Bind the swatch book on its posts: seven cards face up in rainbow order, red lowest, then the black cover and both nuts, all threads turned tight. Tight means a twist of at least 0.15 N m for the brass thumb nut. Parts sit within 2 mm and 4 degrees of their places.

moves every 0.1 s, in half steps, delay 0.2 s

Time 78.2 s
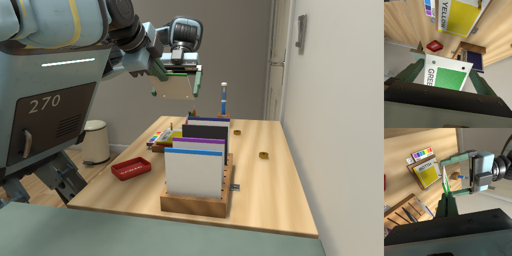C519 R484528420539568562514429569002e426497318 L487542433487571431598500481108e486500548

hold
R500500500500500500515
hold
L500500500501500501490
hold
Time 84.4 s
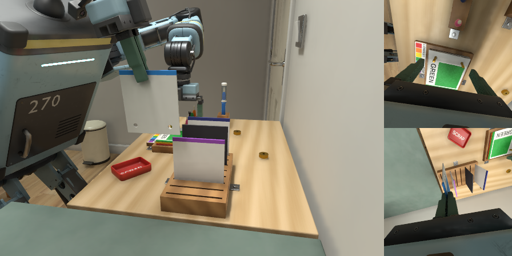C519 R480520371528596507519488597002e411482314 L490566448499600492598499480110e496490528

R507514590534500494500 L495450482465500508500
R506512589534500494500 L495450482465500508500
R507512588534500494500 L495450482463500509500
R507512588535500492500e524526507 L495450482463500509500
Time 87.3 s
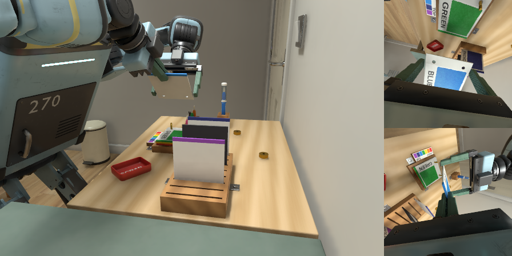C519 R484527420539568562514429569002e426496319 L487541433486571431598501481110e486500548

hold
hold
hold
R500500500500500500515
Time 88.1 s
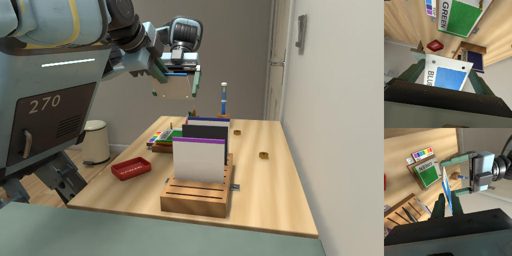C519 R484527420539568562514429569017e426496319 L487541433486571431598501480104e486500548

R497490489 L503512511
R500482477497500500500 L505522521503500500500
R512494473486500503500 L505532521514500497500
R528512474476500505500 L505540518525500494500
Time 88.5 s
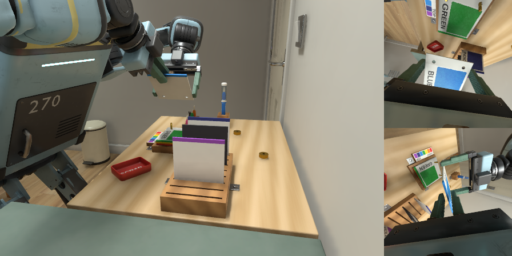C519 R484526419539568562514429569017e424495317 L488543435486571431598501480103e485502550

R536526477469500506500 L503540514532500492500
R539532480465500508500 L503536511535500492500e525466457
R541532481463500506500 L503534511535500492500e525462449
R541532481463500506500e533468552 L503534511535500492500
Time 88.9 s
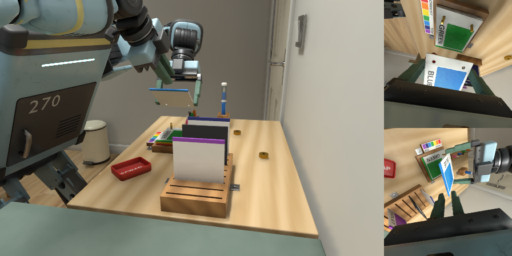C519 R490529413536580547516445582017e429491323 L488552439489584447598500480103e489497544

R542532480463500506500 L503534511535500492500
R542532480463500506500 L503532511535500492500
R539532480466500506500 L502532510535500492500
R535528481468500505500 L503530508532500492500
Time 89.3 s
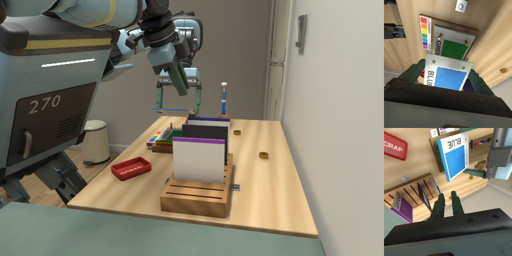C519 R499536409531592523518470594017e437486335 L489559441494596471598500480103e495491531

R529524484472500506500 L502526507527500495500
R525518488477500503500 L502518507521500495500
R518512493484500502500 L502512507514500497500
R511508494490500502500 L500508503510500498500
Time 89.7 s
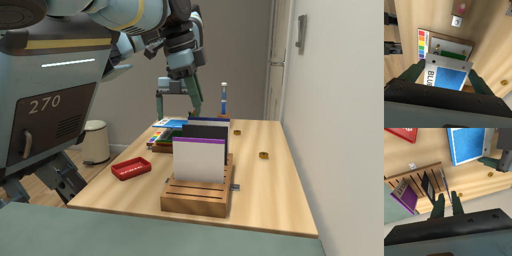C519 R507542405526597502519493598017e443484346 L490565443499600494598500480103e498488519

hold
hold
L500500500
R500500500
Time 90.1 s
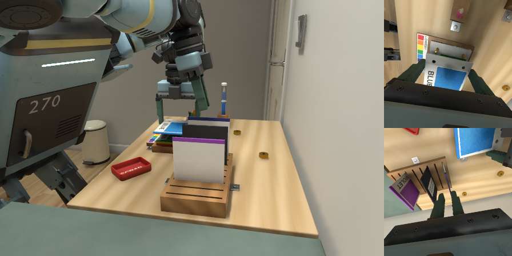C519 R509543404525597495519500598017e444484348 L490567444500600500598500480103e499487517

hold
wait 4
R501514504 L502500510
R502530507 L503502520
R502536507 L505504521
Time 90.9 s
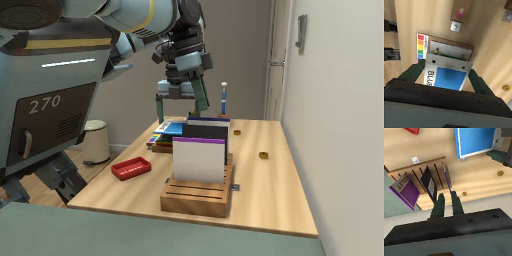C519 R509543404526597496519499598017e444485348 L490567444500600500598500480103e499487518

R500536503 L505504518e495500517
R499532501 L502506513e496498510
R499526501 L500508506
R500514500 L499512501
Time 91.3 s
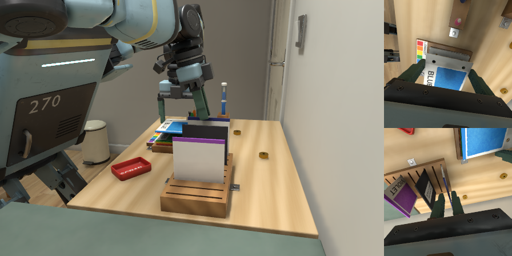C519 R509552405525597496519499598017e446489348 L491568449500600500598500480103e498488522

R500504500 L500514500
L500514500
L500510500
L500506500
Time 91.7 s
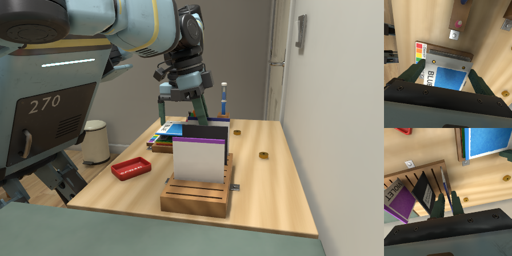C519 R509554405526597495519500598017e446490348 L490570449500600500598500480103e498489521

hold
hold
hold
R500500500500500500483 L500506500
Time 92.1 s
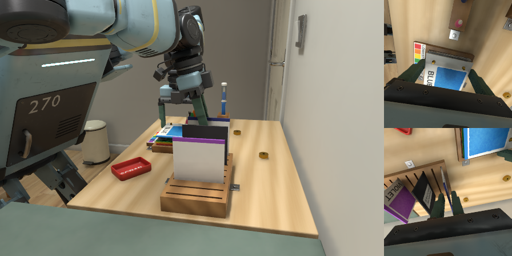C519 R509554405526597496519500598017e446490348 L490571449500600500598500480103e499490521

L500512500
L500512500
R500498500500500500500 L500506500
R501486504 L500502500
R500468506 L500500500500500500510
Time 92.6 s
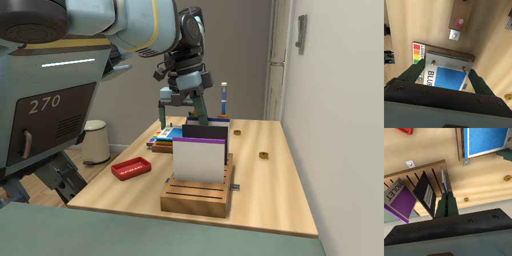C519 R509554404525597495519500598003e446489348 L490573449500600500598500480103e499491521

R496444504 L500500500
R487426504e483456500
R466422509e476452493
R442428511 L500498500
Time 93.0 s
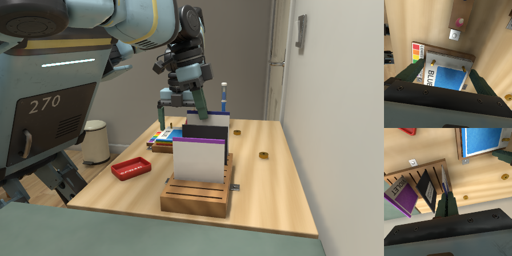C519 R508543405525597495519500598003e444483349 L491574449500600500598500480110e499491521

R428436514 L500484500
R425442517506500500500 L499466499497500500500
R439462519518500498500 L498452493486500503500e484484534
R461480520530500495500 L498444487475500506500
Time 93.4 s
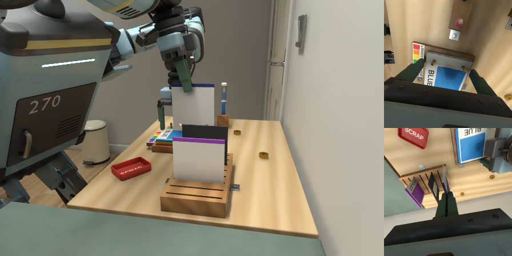C519 R495530408526596496519499598002e437474345 L491571449500600500598500480110e498490522

R480496520534500494500 L497446483469500506500
R490504519534502494500 L497450483466500506500
R495504520534502494500e485530458 L497450483463500506500
R493502518534500494500e484530459 L495452482465500508500
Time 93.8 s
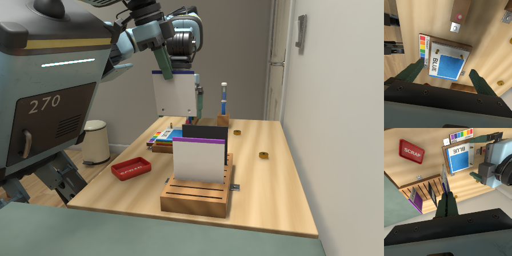C519 R487526412530594517519477596002e433478334 L490560446496598480598500480110e493490534

R492502517535500492500 L495452482465500508500
R492502517535500492500 L495450482465500508500
R493502518534500494500 L497450483465500508500
R493502516531500494500 L498452484466500506500
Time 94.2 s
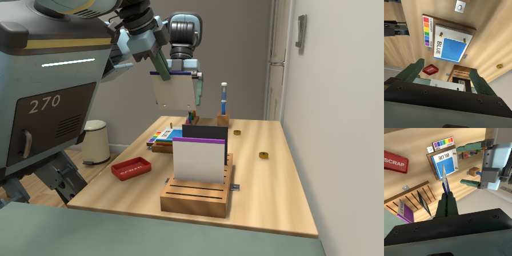C519 R486527417536583543517449584002e429486325 L489547441491587452598500481110e488495545

R495500511527500495500 L500460489472500506500
R496500510520500497500 L498468490479500505500
R499500507514500497500 L498478493484500502500
R499500504510500498500 L499486496490500502500e492500511
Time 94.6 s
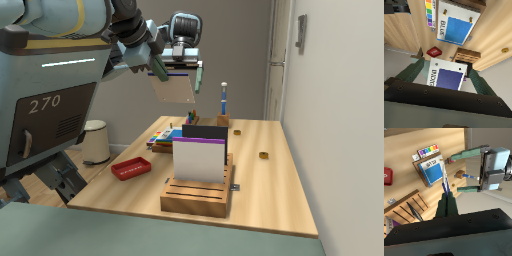C519 R485527420539571559515433572002e427494320 L488538438487574434598500481110e484500551

hold
L500498500499500501500
hold
hold
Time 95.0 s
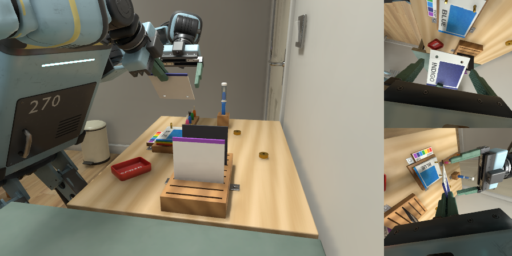C519 R484527420539568562514429569002e426496318 L488536438487571431598500481110e483500552

hold
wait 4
L500508494
L500516489500502500500
L498520484
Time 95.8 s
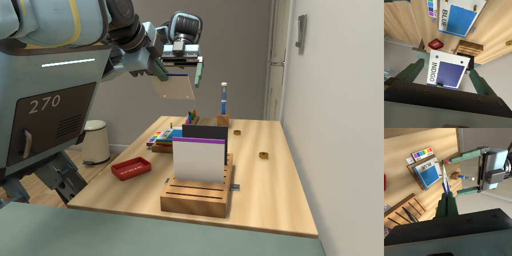C519 R484527420539568562514429569002e426496319 L488536438487571431598500481110e483500552

L498518482500502500500
L497516486
L498512490
hold
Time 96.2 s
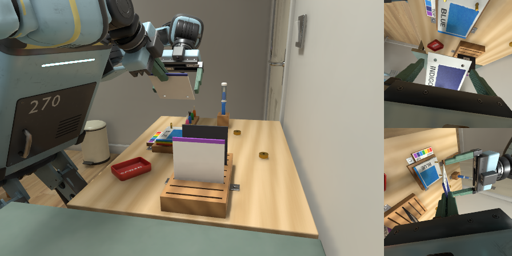C519 R484527420539568562514429569002e426496319 L488540434485571431598500479110e486500549

hold
L500500500500500500487
hold
hold
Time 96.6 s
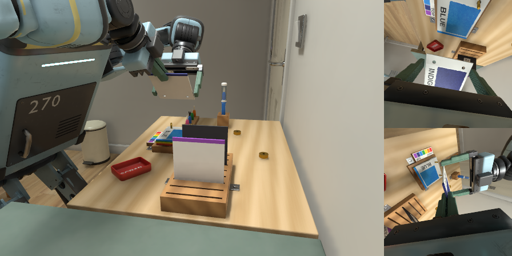C519 R484527420539568562514429569002e426496319 L488541433485571431598500479110e486500548

hold
R500500500500500500515
hold
L500500500500500500490
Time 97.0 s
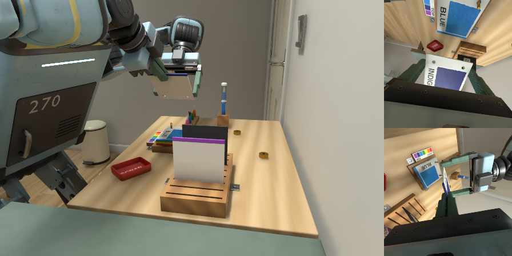C519 R484527420539568562514429569002e426496319 L488541433485571431598500479104e486500548

hold
R499498499 L501502501
R497490489 L503512511
R498482476 L503522520504500499500
R508492455487500502500e481484490 L502532521514500497500
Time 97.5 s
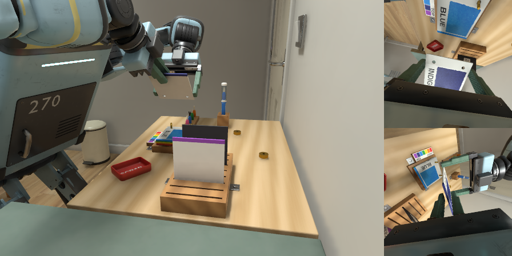C519 R484527420539568562514429569017e425496318 L488542434485571431598500479103e486501549

R519512435473500505500 L503540517527500495500
R527526429468500508500 L503540514534500494500e521470467
R531532427466500506500 L503536511535498492500e523464459
R531534427463500506500 L502534510535498492500e525464452
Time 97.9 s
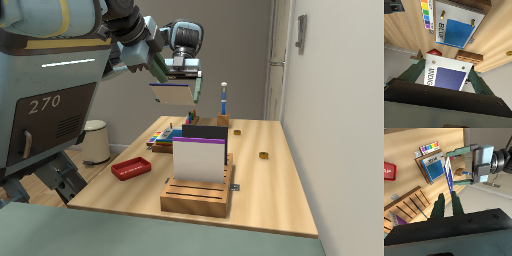C519 R487528407536579550516442580017e423493317 L489551439488582444598500479103e488499546

R530532426463500506500 L502536510535500492500
R530532426465500508500 L503534511535500492500
R531532427465500508500 L502532513535500492500
R530532429463500506500 L500530511534500494500
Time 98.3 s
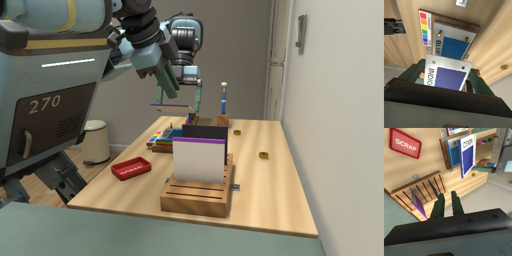C519 R493534392533590530518463591017e424491319 L489557441493593465598500480103e493492534

R529528433466500506500 L502530510531500494500
R525522443473500505500 L500526508527500493500
R519518454477500503500e509486514 L500520506521500495500
R512514467483500503500e504488510 L500512506516500498500
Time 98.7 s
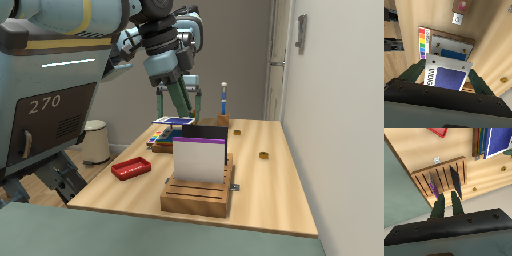C519 R500540377527596506519488597017e427490322 L489564443498599489598500480103e498488522

R507508482490500502500 L500508503510500498500
R503504491494500500500
L500500500
hold
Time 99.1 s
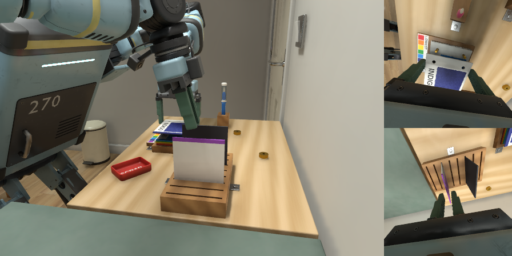C519 R502543371525597496519499598017e428488324 L490567444500600500598500480103e499487517

R501500501 L500500500500500500500
L500500500
hold
hold
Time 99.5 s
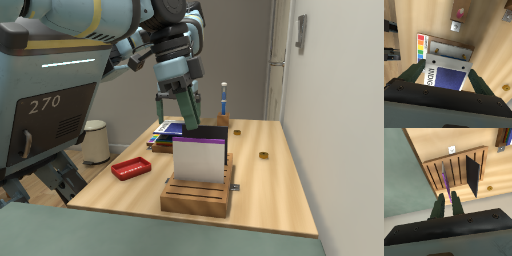C519 R502543370526597495519500598017e428488324 L490567444500600500598500480103e499487517

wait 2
R500510500 L502500510e496494510
R499522499 L503500520
R499530499 L503502523
R500532500 L503504520e498514525
R500530500 L504504513e502524518
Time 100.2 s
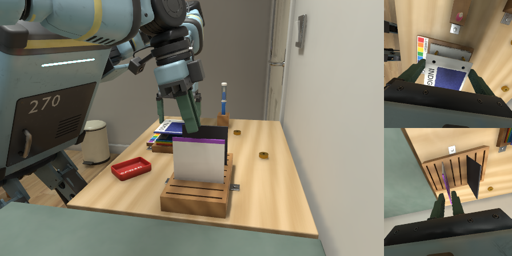C519 R502546370526597495519500598017e429490323 L490567447500600500598500480103e498487520

R500528500 L503508506e504522510
R500522500 L501512501
R500518500 L500514500
L500514500
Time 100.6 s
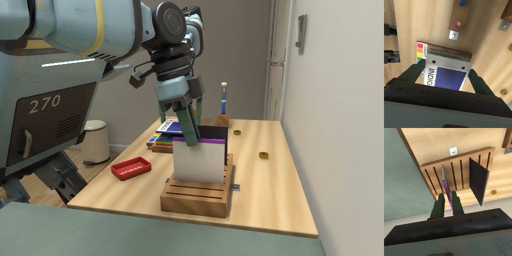C519 R502553370526597495519500598017e430492323 L491568449500600500598500480103e498491523

L500512500
R500500500
hold
hold
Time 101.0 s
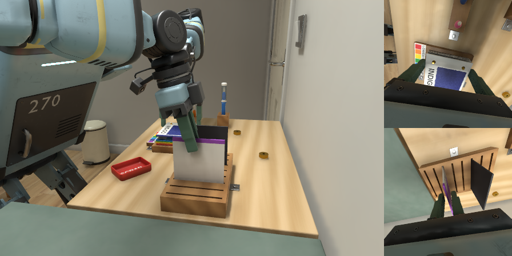C519 R502554370526597495519500598017e430493323 L491571449500600500598500480103e499492522

hold
L500504497
L503502497
L504502499
L503500506
L499500507
